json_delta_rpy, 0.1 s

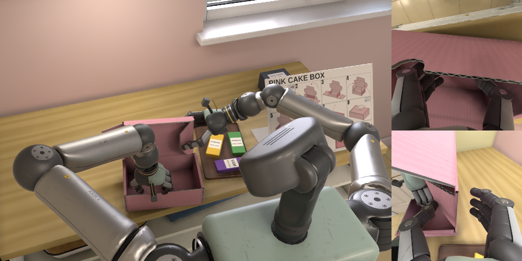R 616 31 1010, 13 87 -47, 99 -15 0, 64, tips 0 -47 145, 23 34 146, 0 34 146, -23 34 146. L 536 159 884, 26 -13 -96, 18 98 -8, 56, tips 0 39 145, 23 -43 147, 0 -34 147, -23 -34 147. Base. Camera -329 332 1920, 70 -25 -67, -31 -95 3

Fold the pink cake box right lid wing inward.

{"right": {"position": {"x": -0.7, "y": -1.0, "z": 0.5}}, "left": {"grip": 0.32, "thumb": {"thumb_x": 0.0, "thumb_y": -8.2, "thumb_z": -1.7}, "index": {"index_x": 0.0, "index_y": 6.6, "index_z": -1.0}, "middle": {"middle_x": 0.0, "middle_y": 4.0, "middle_z": -0.5}, "ring": {"ring_x": 0.0, "ring_y": 3.5, "ring_z": -0.5}}}
